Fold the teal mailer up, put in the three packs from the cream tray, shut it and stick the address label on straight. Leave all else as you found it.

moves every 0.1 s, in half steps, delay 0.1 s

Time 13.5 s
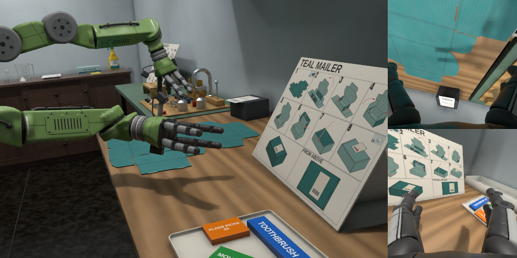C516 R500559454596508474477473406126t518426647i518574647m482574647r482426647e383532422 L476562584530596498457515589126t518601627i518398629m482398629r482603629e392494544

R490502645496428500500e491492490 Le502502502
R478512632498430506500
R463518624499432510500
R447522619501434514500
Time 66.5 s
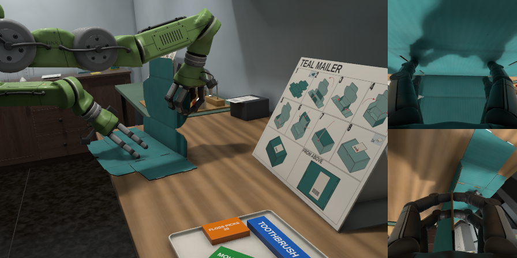C516 R484560511471594518425489434000t518493630i518507630m482507630r482493630e438509458 L442585523559575530455500589126t519576646i518426646m482426647r482574647e330527513

R498500498488552503500 Lt504480505i500523506
R498500498488548503500
R498500500492530500500
R500500500498510500500 Lt504480506
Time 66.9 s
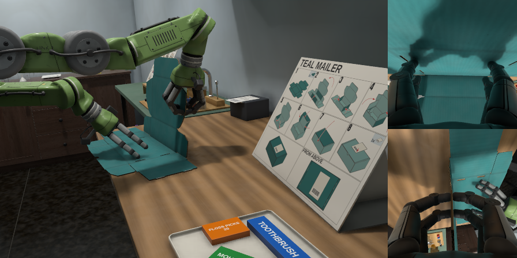C516 R483560510476595521408484465000t518493630i518507630m482507630r482493630e435510456 L442585523559575530455500589126t518576646i518426646m482426647r482574647e330527513

hold
Lt504479506
Rt501509494i500483486m500483488r500518487
Rt500503498i500493496m500494497r500507496
Rt500499500i500501500m500500501r500500501 Li500523507
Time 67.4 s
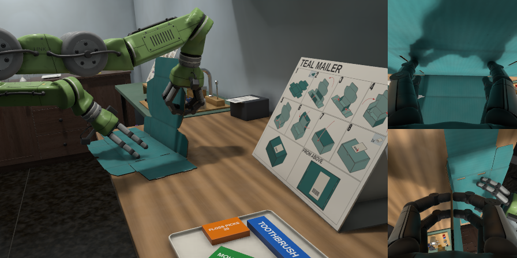C516 R483560510476595521406484469000t518493630i518507630m482507630r482493630e434510456 L442585523559575530455500589126t518575646i518426646m482426647r482574647e330527513

Rt500498500m500501500r500499500
Rt500498500i500502500m500502500r500498500
Rt500498499i500502499m500502499r500498499
Rt500495500i500506500m500507500r500494500
Rt500489501i500511500m500512500r500488500
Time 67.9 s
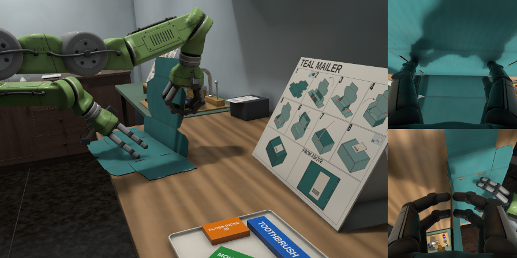C516 R483560510477595521406484469004t518489630i518509630m482509630r482490630e434510456 L442585523559575530455500589126t518575646i518426647m482426647r482574647e330527513

Rt500485500i500516500m500516500r500485500
Rt500483501i500518500m500517500r500483500 Lt504479506i500524506
hold
Rt500494501
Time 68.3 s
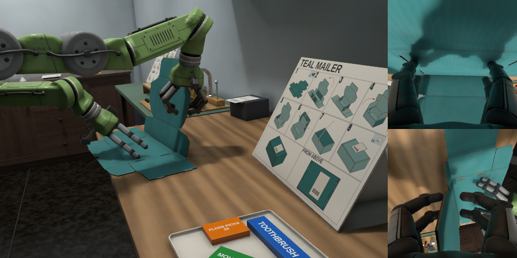C516 R483560510477595521406484469033t518475631i518523630m482524631r482476630e434510456 L442585523559575530455500589126t518575646i518426647m482426647r482574647e330527513

hold
hold
Rt500501499 Li500523505
hold
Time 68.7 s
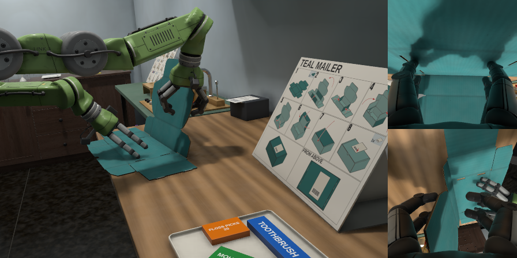C516 R483560510477595521406484469046t518469631i518531630m482531631r482469631e434510456 L442585523559575530455500589126t518575646i518426647m482426647r482574647e330527513

R504502498t500500499
R513500487
R523500475
R526498468 Lt505479505i500524506
R526498466
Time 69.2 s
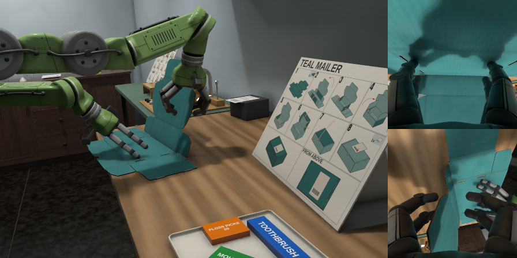C516 R485560507477595521406484469046t518469631i518531630m482531631r482469631e435510454 L442585523559575530455500589126t518575646i518426646m482426647r482574647e330527513

R526498466
R526500468
R526500468
R524500471
